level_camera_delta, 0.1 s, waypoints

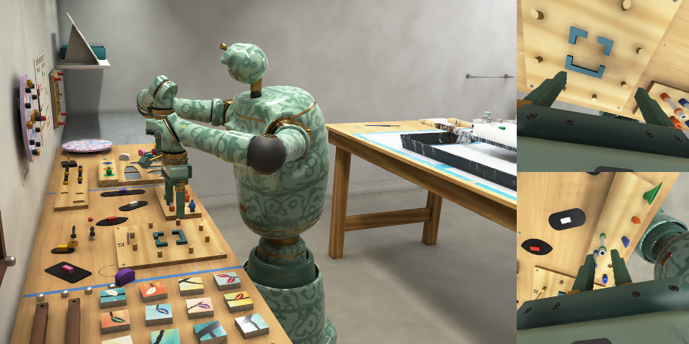R -292 393 1496, -1 100 0, 59 0 81, 26. L -215 462 1226, -1 100 -1, -40 0 92, 110. Base. Camera 557, 1 28 96, 100 -3 0

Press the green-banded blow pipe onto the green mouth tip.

R506504495498500499500 L500499501501500499500 B500500500
